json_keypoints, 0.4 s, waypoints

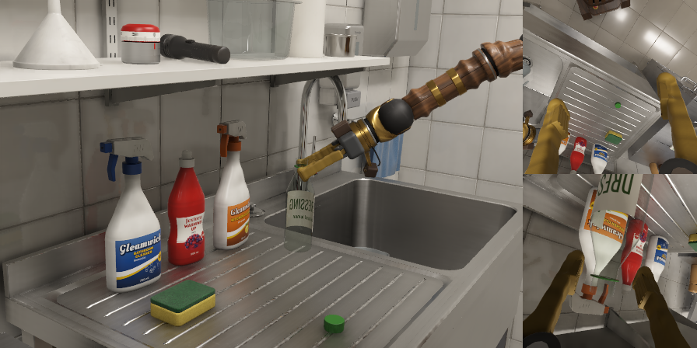R 727 -386 1073, 82 -17 -55, 20 98 0, 58. L 434 -8 1336, 0 0 -100, 0 100 0, 100. Camera 1030 750 1357, -18 -95 -25, -98 17 3
{"right": {"points": [628.5, -365.9, 1139.0, 719.1, -424.5, 1073.5, 734.8, -348.0, 1073.4]}, "left": {"points": [433.9, -7.7, 1456.5, 434.1, 52.1, 1336.4, 434.2, -67.9, 1336.6]}}

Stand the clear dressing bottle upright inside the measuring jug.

{"right": {"points": [642.7, -371.3, 1140.4, 734.0, -428.4, 1075.5, 748.8, -354.8, 1075.1]}, "left": {"points": [433.5, -7.7, 1456.3, 433.6, 52.2, 1336.2, 433.7, -67.8, 1336.3]}}
